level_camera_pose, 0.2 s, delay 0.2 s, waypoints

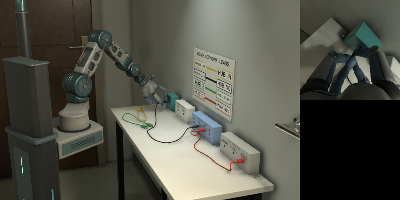R 64 620 2101, 62 77 15, 24 0 -97, 0, tips 0 -8 154, 31 0 157, 0 9 157, 11 0 140. Base. Camera 666, 0 28 96, 100 0 0
R516655775562577515524500403000t500500500i500500500m500500500r500500500 B500500500

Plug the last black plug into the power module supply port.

R520654776561577517527500404001t500516489i499500499m500479487r491500508 B500500501
